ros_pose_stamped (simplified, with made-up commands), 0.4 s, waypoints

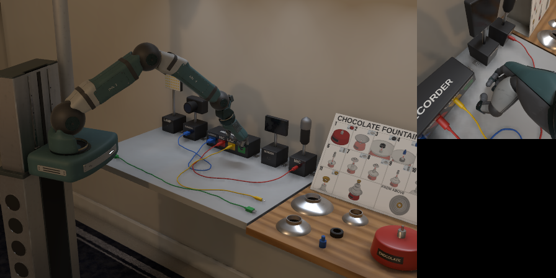R 467 554 79, -34 48 -81, 90 -9 -43, 11, tips 17 28 107, 18 65 108, 6 43 74. Base. Camera 1153 -1477 946, -34 86 -37, 93 37 1
pose: {position: {x: 0.4666, y: 0.5539, z: 0.0792}, orientation: {x: -0.739, y: -0.599, z: -0.020, w: 0.308}}
gripper: {position: 0.0109}
thumb: {thumb_x: 0.0175, thumb_y: 0.0285, thumb_z: 0.1065}
index: {index_x: 0.0177, index_y: 0.0654, index_z: 0.1079}
middle: {middle_x: 0.0061, middle_y: 0.0433, middle_z: 0.0740}
base: {forward: 0.0000, left: 0.0000, turn_left: 0.000}

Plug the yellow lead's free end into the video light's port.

pose: {position: {x: 0.5327, y: 0.4752, z: 0.0748}, orientation: {x: -0.627, y: -0.756, z: -0.032, w: 0.184}}
gripper: {position: 0.0111}
thumb: {thumb_x: 0.0175, thumb_y: 0.0282, thumb_z: 0.1066}
index: {index_x: 0.0177, index_y: 0.0655, index_z: 0.1080}
middle: {middle_x: 0.0061, middle_y: 0.0434, middle_z: 0.0742}
